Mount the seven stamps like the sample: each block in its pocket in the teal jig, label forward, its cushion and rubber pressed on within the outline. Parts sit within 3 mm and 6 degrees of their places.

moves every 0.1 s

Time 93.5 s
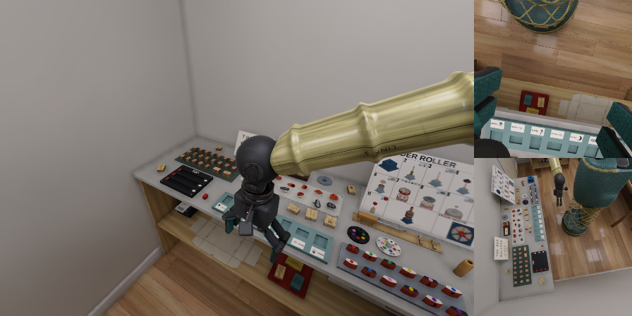C535 R506613321500600500420501560112e603503274 E537533

hold
E510506
E535521
E568541
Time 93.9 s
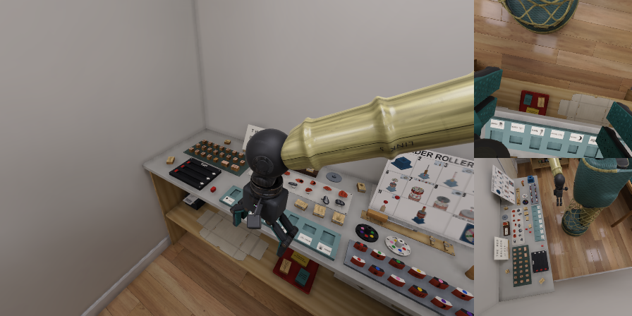C537 R514612320500600500425501566112e607501265 E541536

E598559
E615569
E614569
E594557
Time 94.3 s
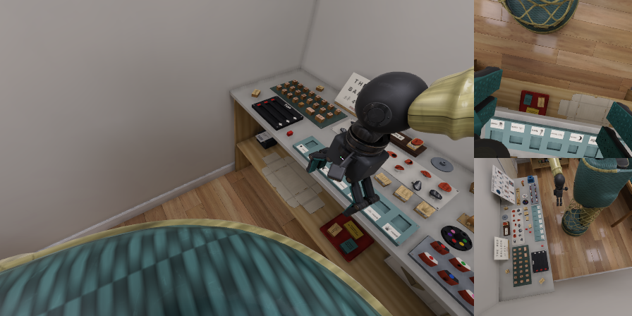C554 R555605303500600499463501593112e614494213 E568552

E560537
hold
hold
hold
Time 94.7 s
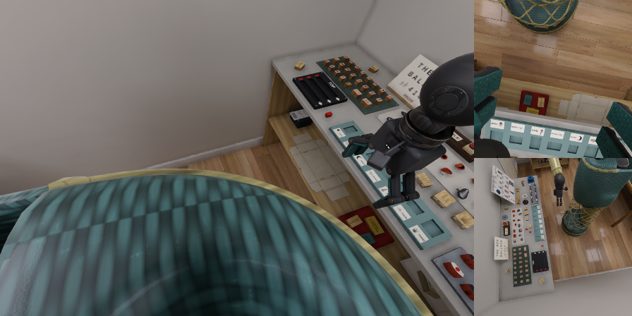C559 R567602295500600499477501597112e611492196 E577557

hold
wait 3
B500500503
B500500510
B500500518
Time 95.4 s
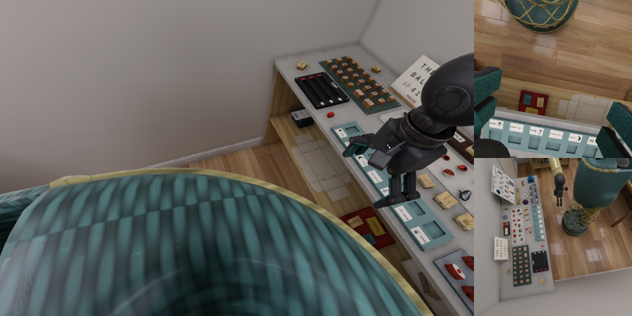C559 R567602295500600500478500597112e611492196 E577557

B500500525
R499500501 B500500532
B500500539
B500500545
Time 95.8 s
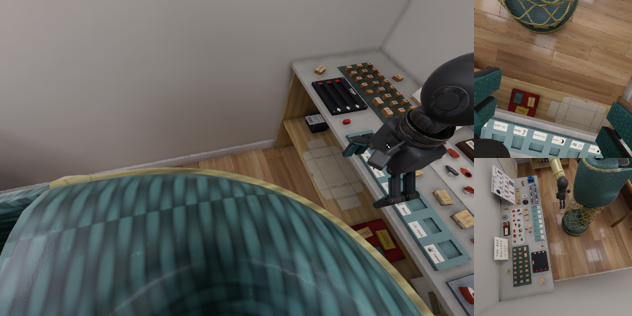C559 R566602295500600500478500597112e610492196 E577557

B500500551
B500500557
B500500563
B500500567
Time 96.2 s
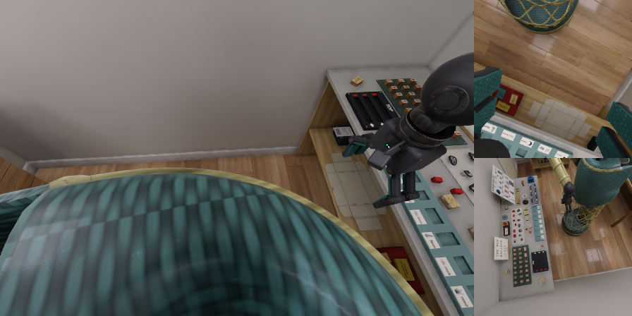C559 R566602295500600499478501597112e610492196 E577557

R499500501 B500500572
B500500576
B500500578
B500500580
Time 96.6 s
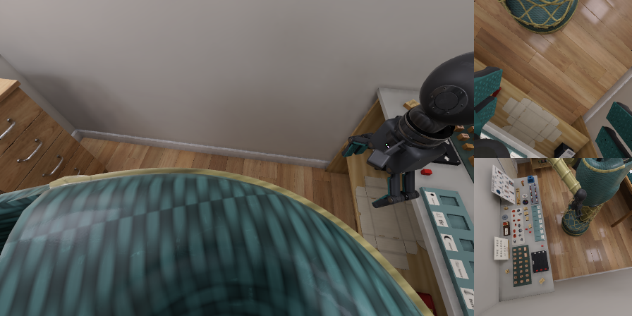C559 R566602295500600499478501597112e610492196 E577557

B500500582
B500500582
B500500583
B500500583
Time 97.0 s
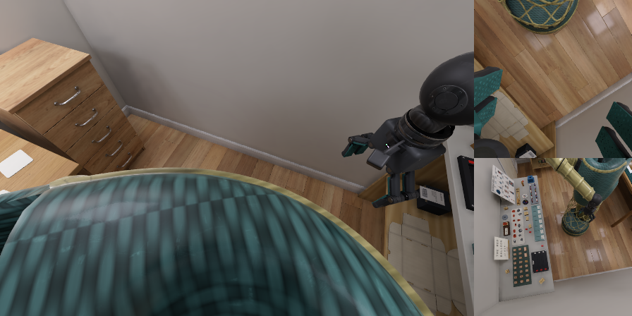C559 R566602295500600499478501597112e610492196 E577557

B500500582
B500500580
B500500577
B500500574
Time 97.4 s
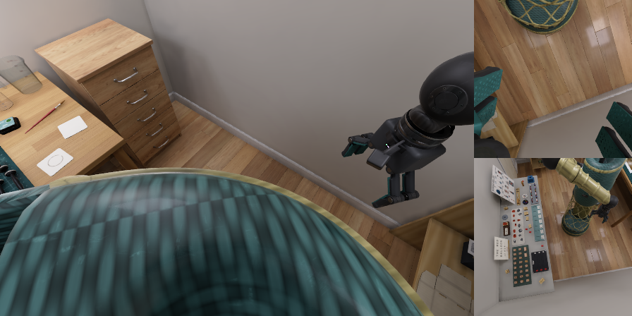C559 R566602295500600499478501597112e610492196 E577557

B500500570
B500500566
B500500561
B500500556
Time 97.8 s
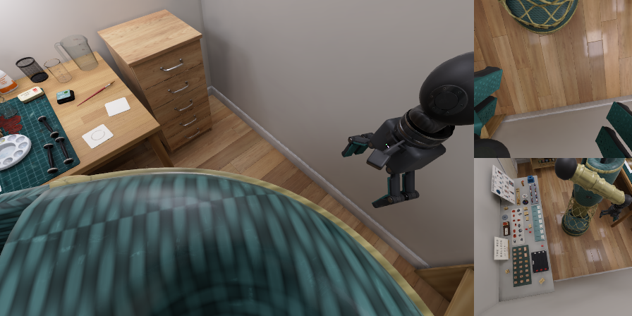C559 R566602295500600499478501597112e610492196 E577557

B500500550
B500500543
B500500536
R501500499 B500500530
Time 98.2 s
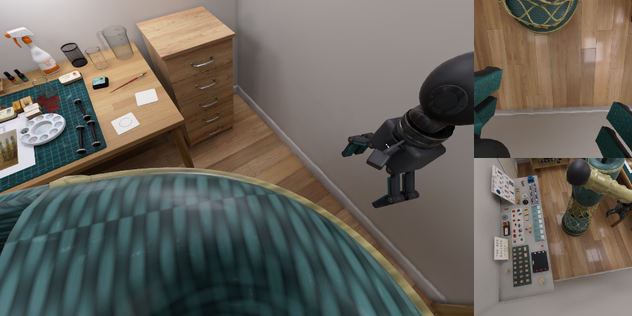C559 R566602295500600499478501597112e610492196 E577557

B500500523
B500500515
B500500508
B503500504
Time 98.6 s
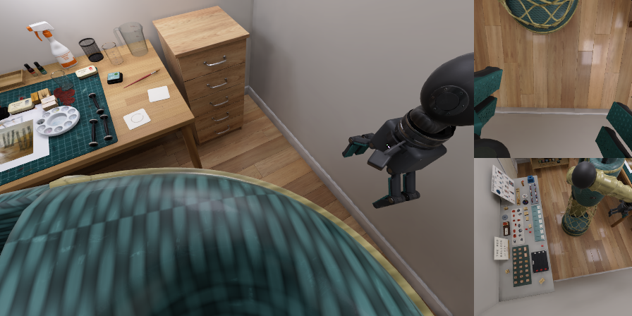C559 R567603295500600499478501597112e610492196 E577557

B512500508
R501500500 B523500516
B534501524
B544501531
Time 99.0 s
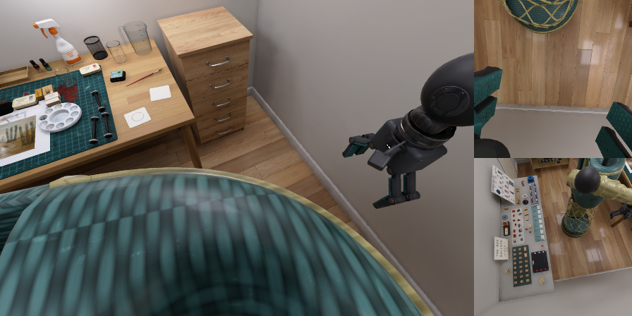C559 R567602295500600500478500597112e611492196 E577557

B552502535
B559502540
B563502542
B565503545
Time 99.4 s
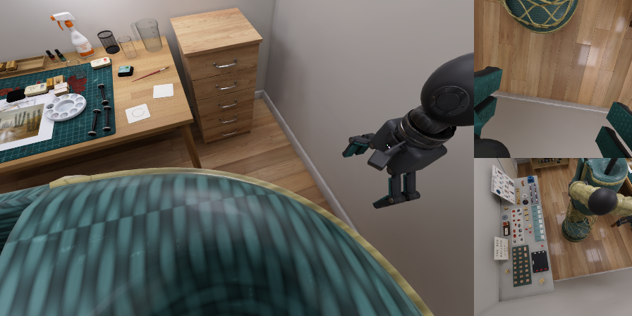C559 R567602295500600500478500597112e611492196 E577557

B564503545
B562502541
B558502539
R500500500 B551502536
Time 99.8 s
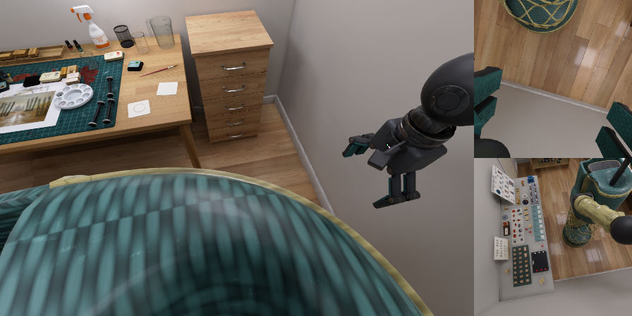C559 R566602295500600499478501597112e610492196 E577557

B542501529
B532501521
B521501514
hold
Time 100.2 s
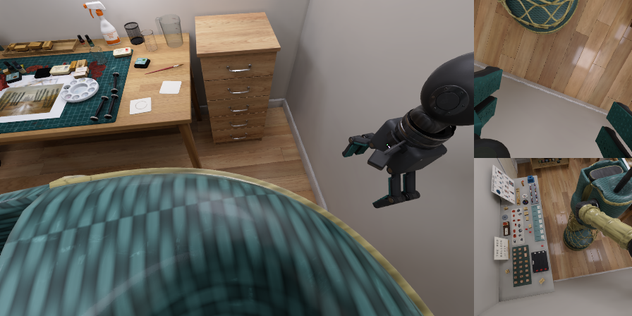C559 R566603295500600499478501597112e610492196 E577557

B502500497
B502500490
B504500483
B506500474
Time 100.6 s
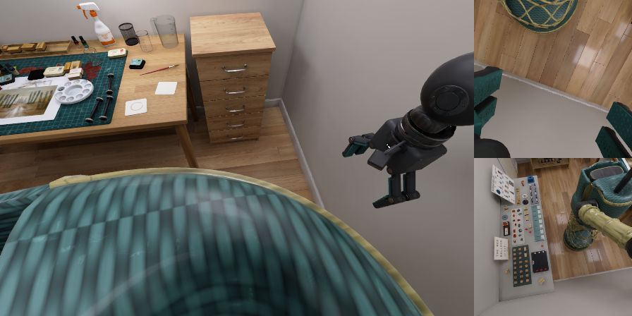C559 R567602295500600499478501597112e611492196 E577557

R501500499 B509500466
B510500458
B512500451
B514500446
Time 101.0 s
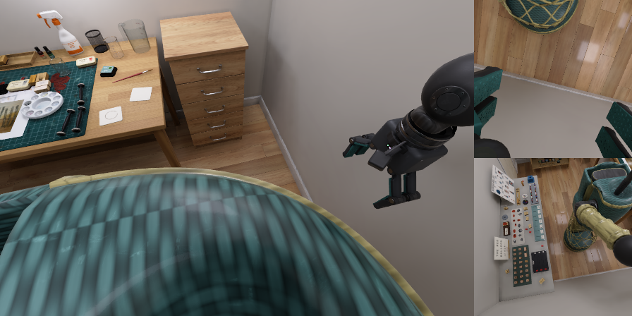C559 R567602294500600499478501597112e611492196 E577557

R501500500 B515499440
B516499433
B518499429
R500500499 B519499426
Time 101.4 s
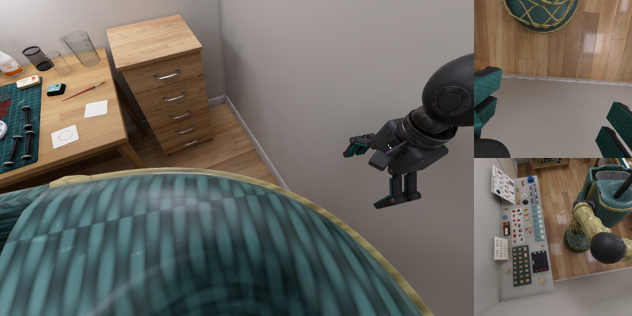C559 R567602294500600499478501597112e611492196 E577557

B520499421
B521499418
B521499417
B521498415
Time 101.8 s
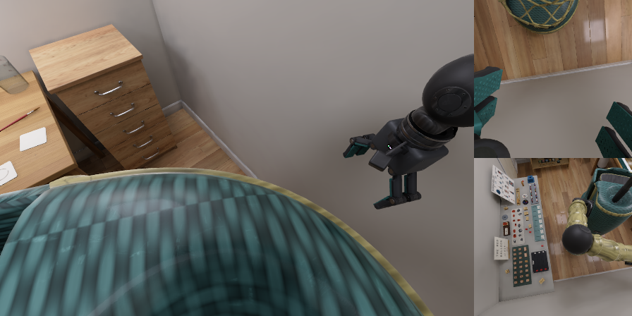C559 R567602294500600499478501597112e611492196 E577557

B521498416
B521498416
B520498419
B520498421
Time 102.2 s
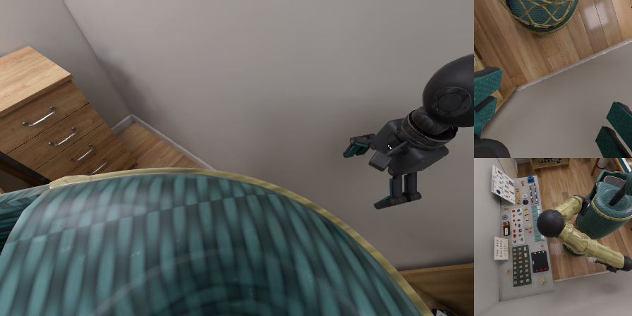C559 R567603294500600499478501597112e611492196 E577557

B520498424
B519499428
B517499432
B516499436
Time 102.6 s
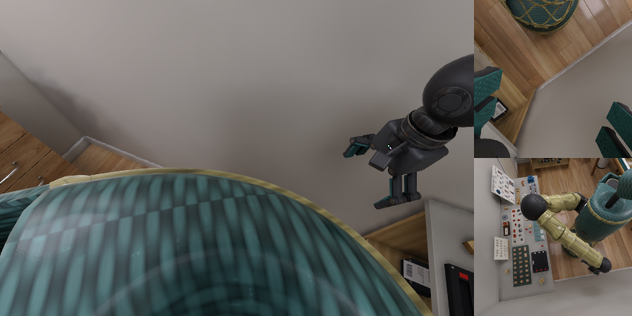C559 R567603294500600499478501597112e611492195 E577557

B515499442
B513499449
B511499456
B510499463
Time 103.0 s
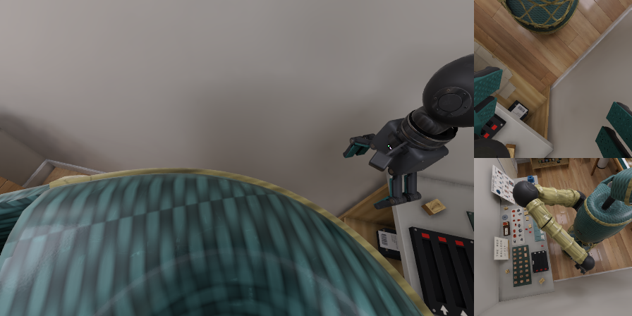C559 R567603294500600500478500597112e611492196 E577557

B508499470
R499500501 B506499478
B504499486
hold
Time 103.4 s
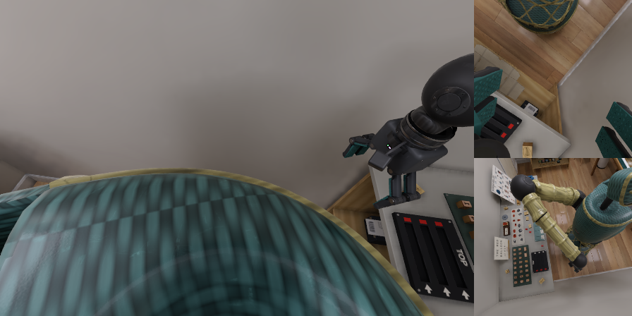C559 R567602294500600500478500597112e611492196 E577557

R499500501
hold
hold
hold
B500500500 E497499
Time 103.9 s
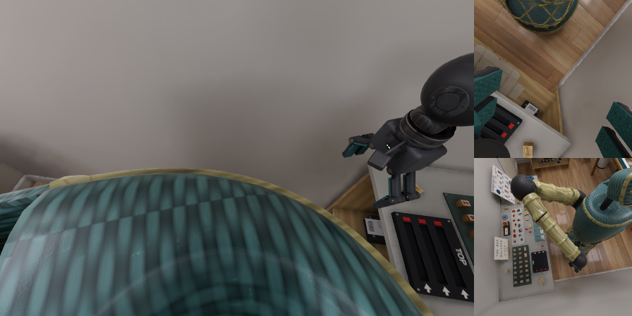C559 R567603295500600499478501597112e611492196 E577557

E484497
E461494
E433490
E405486
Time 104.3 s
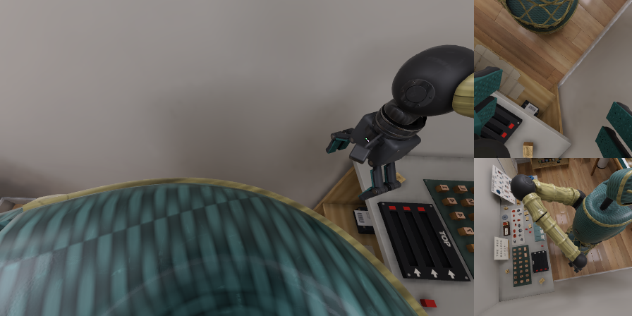C558 R557603303500600499465501594112e614492212 E569556

E380482
E359479
E343477
E333476
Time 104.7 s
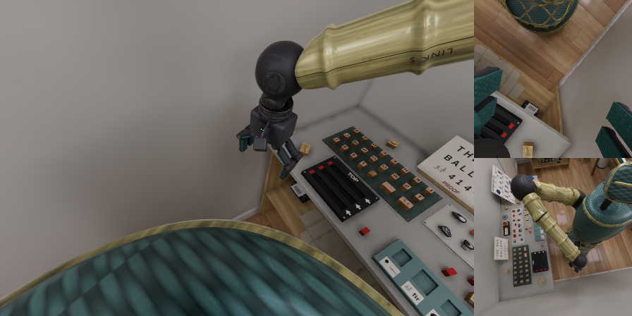C553 R505605323500600500420501560112e603495277 E536551

E329475
E330475
E337476
E350478
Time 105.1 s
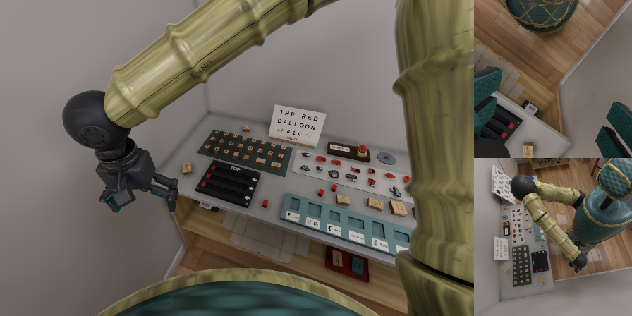C547 R436608304501600500400501490112e540497335 E494545

E370481
E393484
E420488
E451493
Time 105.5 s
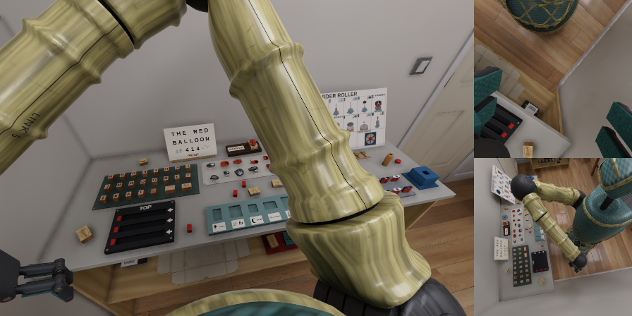C543 R405610265500600500418501443112e480499342 E465541

hold
hold
hold
hold
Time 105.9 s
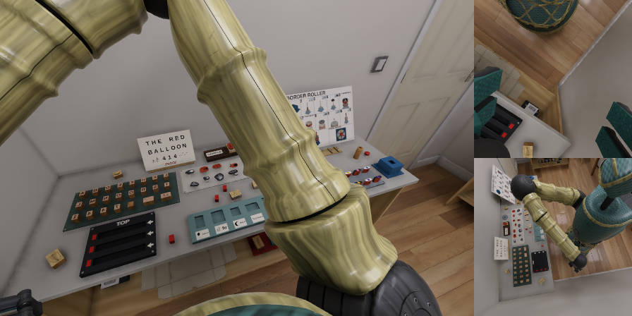C542 R402610257500600500423501436112e470500340 E460540

hold
hold
R491508511500499500460
R481516522500498500460
R474521531500497500460
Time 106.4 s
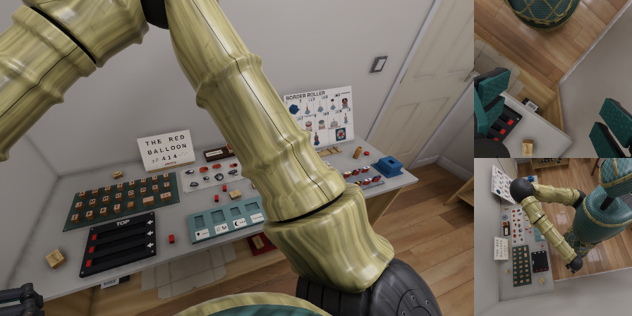C542 R397615263501600500424501435089e469503343 E460540

R471523534500496500466e492522514
R471524534500496501500
R471524534500496501500
R470523535501496501500
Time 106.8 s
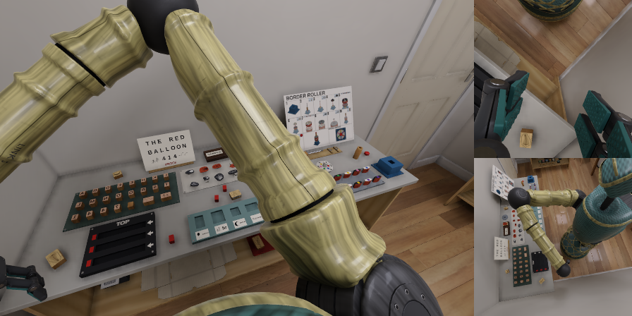C542 R384625278501600500428500430067e465514350 E460540

R470524536501497501500
R471524534501497500500e491523509
R471524534500496500500e491522507
R470523534500496501500e491524507
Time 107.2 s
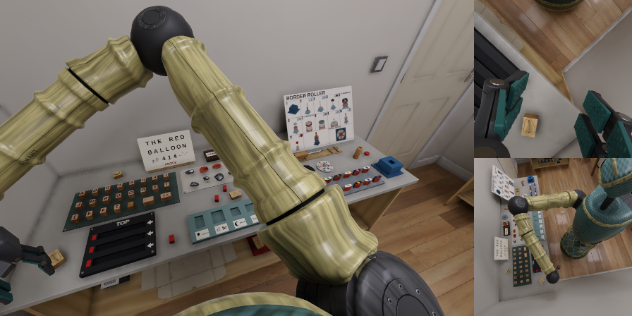C542 R371636294501600499432500426067e461525354 E460540

R470523535501496501500
R471524535501497501500
R471524534501497501500
R470524534500496501500
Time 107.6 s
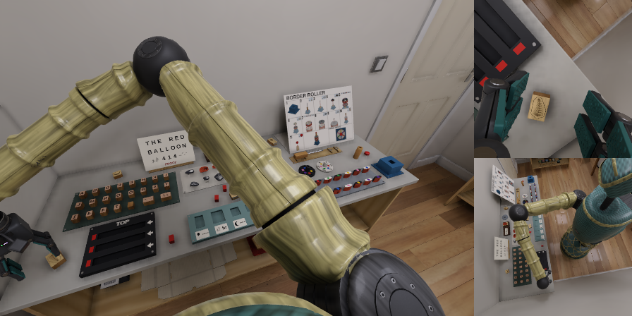C542 R359646309501600500437500423067e457537357 E460540

R471523533500496501500
R477519528501497501500
R483512519501498501500
R491505509
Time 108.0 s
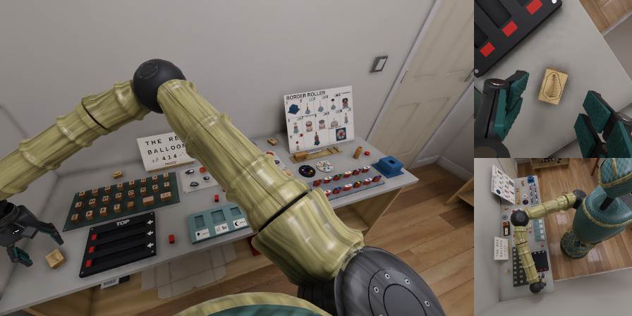C542 R350654320500600500440500420067e453548359 E460540

R497501503
hold
hold
hold
hold
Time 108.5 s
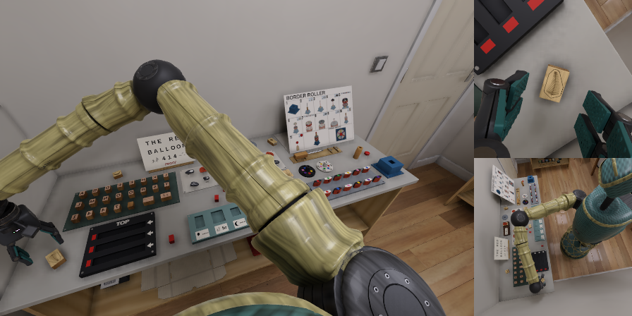C542 R349654320500600500440500420067e453548359 E460540

R500513499500500500479e496504498
R500527498
R500533498
R500531499
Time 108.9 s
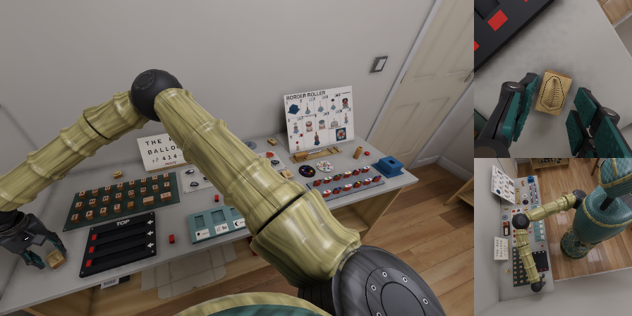C542 R350665319500600500440500420046e451553358 E460540

R500519500
R500509499
hold
hold
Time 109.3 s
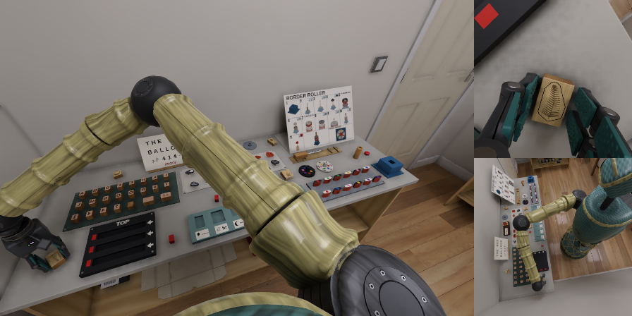C542 R349669319500600500440500420046e450556358 E460540

R500499500500500500480
hold
R500500500
hold
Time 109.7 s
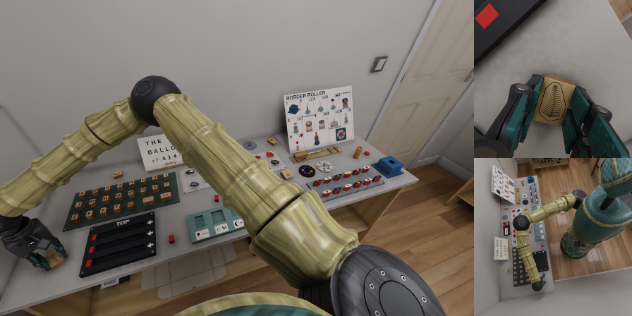C542 R349669319500600500440500420034e450556358 E460540

R500499500
R500491500
R500481500
R500471500
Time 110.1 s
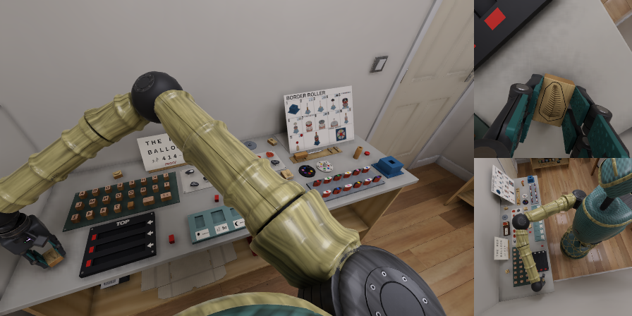C542 R349663319500600500440500420034e451554358 E460540

R502466500500501500500
R510473503500506500500e512478503
R519483506500511500500
R526493508500515499500
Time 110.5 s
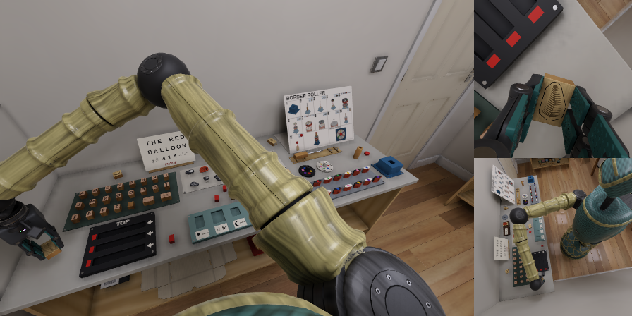C542 R355653321499600501431500428034e456545360 E460540

R530498509500518499500
R531500510499519500500
R531500510499519500500
R531500510500519499500
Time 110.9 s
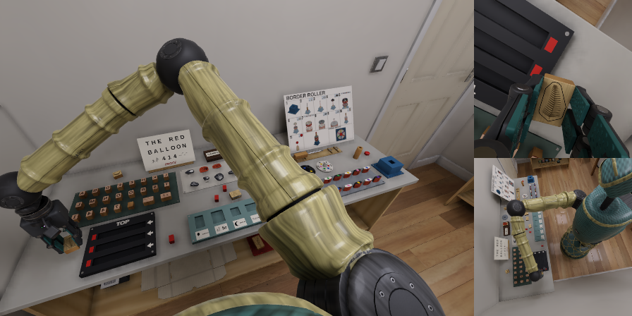C542 R369653325499600500413500450034e466539365 E460540

R530499509500519499500e520483506
R530500509500518499500
R530499509500518500500
R531500510500518500500
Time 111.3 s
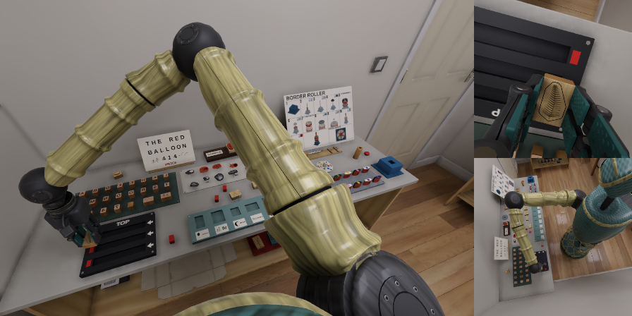C542 R382654329499600500403500477034e475533368 E460540

R531499510500519500500
R530500510500519499500
R530500509500519499500
R531500509499518499500e522487503
